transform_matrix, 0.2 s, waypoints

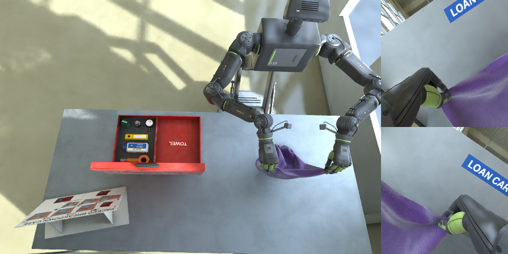R 686 -122 1120, 44 17 -88, 89 4 45, 0, tips 16 37 125, 17 51 126, 7 45 63, -10 43 56, -22 42 51. L 686 130 1120, 43 -17 -89, -89 6 -44, 0, tips 16 -37 125, 17 -52 126, 7 -45 63, -10 -43 56, -22 -42 51. Base. Camera 989 -497 2278, -40 1 -92, -2 100 2
right matrix: -0.112 0.891 0.441 0.686 0.985 0.041 0.168 -0.122 0.132 0.453 -0.882 1.120; gripper: 0.000; thumb: 0.016 0.037 0.125; index: 0.017 0.051 0.126; middle: 0.007 0.045 0.063; ring: -0.010 0.043 0.056; little: -0.022 0.042 0.051
left matrix: -0.130 -0.894 0.430 0.686 -0.984 0.063 -0.167 0.130 0.123 -0.444 -0.887 1.120; gripper: 0.000; thumb: 0.016 -0.037 0.125; index: 0.017 -0.052 0.126; middle: 0.007 -0.045 0.063; ring: -0.010 -0.043 0.056; little: -0.022 -0.042 0.051
base: 0.000 0.000 0.000

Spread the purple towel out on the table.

right matrix: -0.215 0.796 0.566 0.696 0.973 0.125 0.193 -0.132 0.083 0.592 -0.802 1.230; thumb: 0.020 0.075 0.106; index: 0.025 0.015 0.104; little: -0.021 0.041 0.051
left matrix: -0.183 -0.845 0.502 0.696 -0.978 0.106 -0.179 0.130 0.098 -0.524 -0.846 1.230; thumb: 0.020 -0.074 0.106; index: 0.024 -0.016 0.105; ring: -0.010 -0.042 0.057; little: -0.021 -0.041 0.051
